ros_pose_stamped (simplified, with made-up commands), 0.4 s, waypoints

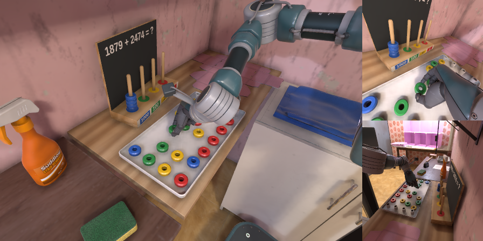R 464 89 43, 29 24 -93, 63 -77 0, 16, tips 15 25 124, 15 69 125, 6 44 69, -10 40 61, -21 39 55. Camera 170 425 457, 48 -59 -65, -74 -67 6
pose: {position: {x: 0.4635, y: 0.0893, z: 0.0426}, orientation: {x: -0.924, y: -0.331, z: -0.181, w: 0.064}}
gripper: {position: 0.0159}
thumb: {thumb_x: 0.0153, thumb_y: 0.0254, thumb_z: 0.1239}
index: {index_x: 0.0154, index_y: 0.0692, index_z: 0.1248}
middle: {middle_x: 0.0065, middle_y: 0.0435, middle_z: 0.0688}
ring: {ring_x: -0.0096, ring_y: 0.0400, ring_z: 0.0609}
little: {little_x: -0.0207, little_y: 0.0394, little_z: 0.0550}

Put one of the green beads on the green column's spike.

pose: {position: {x: 0.5253, y: 0.0631, z: 0.1024}, orientation: {x: -0.930, y: -0.316, z: -0.177, w: 0.064}}
gripper: {position: 0.0009}
thumb: {thumb_x: 0.0163, thumb_y: 0.0360, thumb_z: 0.1214}
index: {index_x: 0.0166, index_y: 0.0586, index_z: 0.1222}
middle: {middle_x: 0.0065, middle_y: 0.0435, middle_z: 0.0649}
ring: {ring_x: -0.0096, ring_y: 0.0409, ring_z: 0.0571}
little: {little_x: -0.0209, little_y: 0.0403, little_z: 0.0524}
